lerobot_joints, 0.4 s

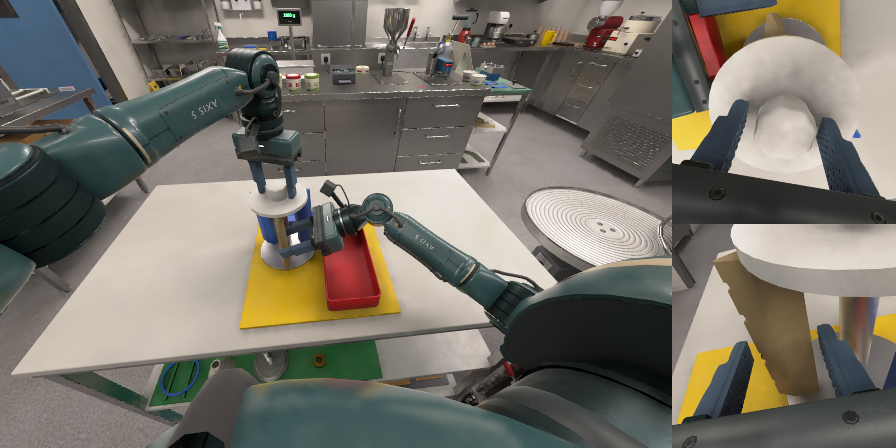R joints 26 34 -29 101 -86 56 -53, 489 -67 974, 25 90 -34, 96 -27 1, 54. L joints 96 -10 -83 43 -91 98 -164, 545 -73 1076, 1 -1 -100, 61 80 0, 57. Torso joints 432. Base. Camera 107 -31 1366, 68 -27 -68, -37 -93 0
{"right_j1.pos": 25.6, "right_j2.pos": 33.9, "right_j3.pos": -28.7, "right_j4.pos": 100.7, "right_j5.pos": -86.3, "right_j6.pos": 55.8, "right_j7.pos": -53.4, "right_grip.pos": 49, "left_j1.pos": 95.7, "left_j2.pos": -10.1, "left_j3.pos": -82.6, "left_j4.pos": 43.1, "left_j5.pos": -91.0, "left_j6.pos": 97.8, "left_j7.pos": -163.8, "left_grip.pos": 52, "t1.pos": 432.2, "forward.pos": 0.0, "left.pos": 0.0, "turn_left.pos": 0.0}

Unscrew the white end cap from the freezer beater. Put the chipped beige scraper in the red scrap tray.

{"right_j1.pos": 25.5, "right_j2.pos": 33.9, "right_j3.pos": -28.7, "right_j4.pos": 100.7, "right_j5.pos": -86.3, "right_j6.pos": 55.8, "right_j7.pos": -53.4, "right_grip.pos": 29, "left_j1.pos": 95.7, "left_j2.pos": -10.1, "left_j3.pos": -82.6, "left_j4.pos": 43.1, "left_j5.pos": -91.0, "left_j6.pos": 97.8, "left_j7.pos": -163.8, "left_grip.pos": 30, "t1.pos": 432.2, "forward.pos": 0.0, "left.pos": 0.1, "turn_left.pos": 0.0}
